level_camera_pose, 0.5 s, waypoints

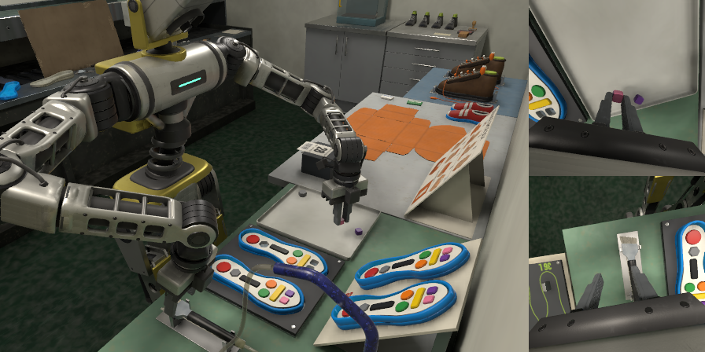R -163 585 536, -26 96 14, 48 0 88, 50. L 203 647 870, 0 100 0, 90 0 43, 17. Base. Camera 1512, 0 51 86, 100 1 0
R459646384474596514548500588050 L551662467500600500590500543017 B500500500

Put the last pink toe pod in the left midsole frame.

L537662446500600500565500576011
